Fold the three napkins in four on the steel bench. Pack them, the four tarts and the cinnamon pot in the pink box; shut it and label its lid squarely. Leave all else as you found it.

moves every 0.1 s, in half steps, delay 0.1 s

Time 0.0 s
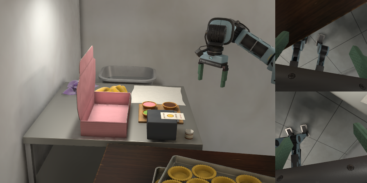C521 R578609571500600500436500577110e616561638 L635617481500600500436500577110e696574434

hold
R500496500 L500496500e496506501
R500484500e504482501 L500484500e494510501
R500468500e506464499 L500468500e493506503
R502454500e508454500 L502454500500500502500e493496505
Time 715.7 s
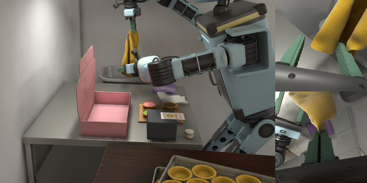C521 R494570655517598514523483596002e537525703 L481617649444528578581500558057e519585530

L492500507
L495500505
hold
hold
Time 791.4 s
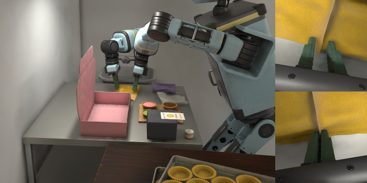C521 R473639634519598498487500401003e521572685 L496639631481598503513500599025e519547563

L504510499500500500504
L505512497
L505514497500500500503
L504514499
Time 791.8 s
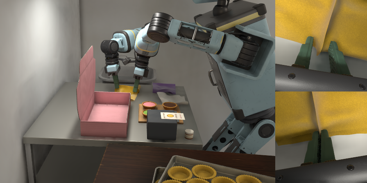C521 R474639634519598498487500401003e521572685 L497642631481598503513500599032e519548563

L502512500
L500512500
L500512500
L500510500e502498509
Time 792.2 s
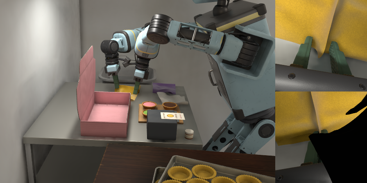C521 R474639634519598498487500401003e521572685 L497644631481598503513500599032e519549563

L500506500e503496507
Le500502500
hold
hold
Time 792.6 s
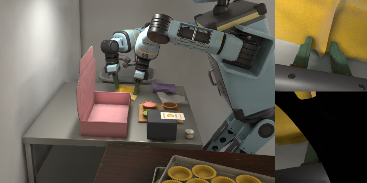C521 R474639634519598498487500401003e521572685 L497645631481598503513500599032e519549564

L500502500500500500494
hold
hold
hold
L500502498498500500496
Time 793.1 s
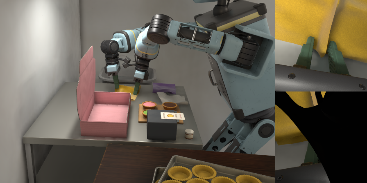C521 R474639634519598498487500401003e521572685 L497645631481598503513499599026e519550564

hold
hold
hold
L500502500500500500496
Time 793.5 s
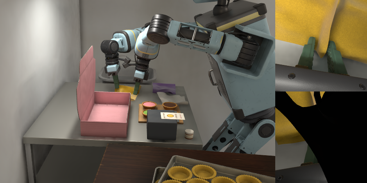C521 R474639634519598498487500401003e521572685 L497645631481598502513500599022e519550564

hold
hold
hold
L500502500500500500495
hold
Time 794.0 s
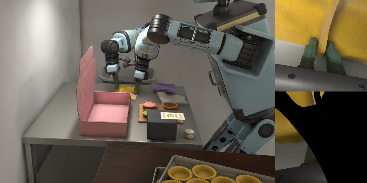C521 R474639634519598498487500401003e521572685 L497645631481598502513500599014e519550564

hold
hold
L500502500500500500496
hold
hold
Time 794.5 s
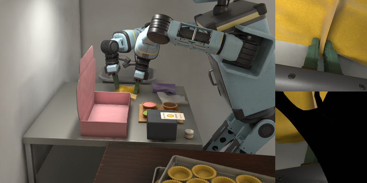C521 R474639634519598498487500401003e521572685 L497645631481598503513500599011e519550564

hold
L502504500500500500497
L502504500500500500497
L502504498
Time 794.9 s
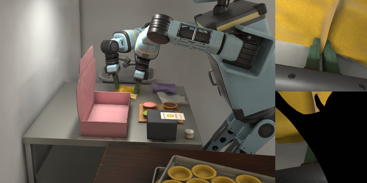C521 R474639634519598498487500401003e521572685 L497645631481598503512500599006e519550564

R498500500
L500502498500500500495
hold
hold
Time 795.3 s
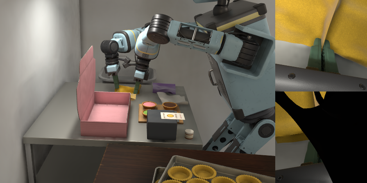C521 R474639634519598498487500401003e521572685 L497645631481598503512500599003e519549564

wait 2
L500500500
L500496500
L502490500
L502484500
L500480500
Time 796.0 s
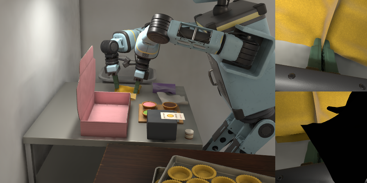C521 R473639634519598498487500401003e521572685 L497644631481598503513500599003e519549564

L500478500
L500480500
L500488500
hold
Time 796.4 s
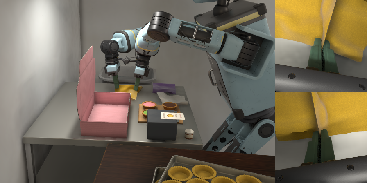C521 R473639634519598498487500401003e521572685 L497639631481598503512500599002e519546563

hold
R500492500 L500490500
R500484500 L500482500
R500476500 L502474500500502500500
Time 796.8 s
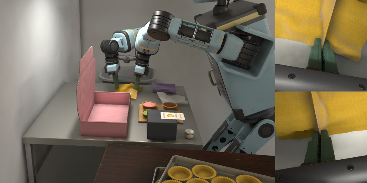C521 R473637634519598498487500401003e521571685 L497637631481598503512500599002e520545562

R500472500500502500500 L502470500e505478497
R498466502 L500466500500502500500e505476495
R500466502500502500500 L500468500e503482495
R500468500500502500500e502488502 L500468498500502500500e504482493
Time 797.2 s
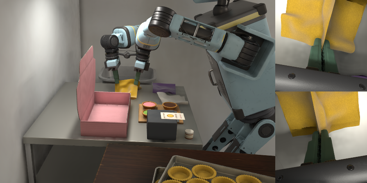C521 R473631634519598498486500401003e521569686 L497631631481598503514500599002e520542561

R500472500500504500500e499488504 L500470498500504500500e504484493
R500474502500506500500e499486506 L500472498500506500500e504486491
R499472504500508500500e500484508 L500472498500508500500
R499472506500510500500 L499472496500510500500
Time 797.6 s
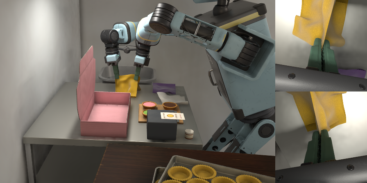C521 R473624635519598497482500402003e521565687 L497624630481598504518500598002e521538559

R499474506500514500500 L497474493500514500500
R499476506500518500500 L495474493500518500500
R500478508500520500500 L495478493500520500500
R500482510500520500500 L495482493500520500500
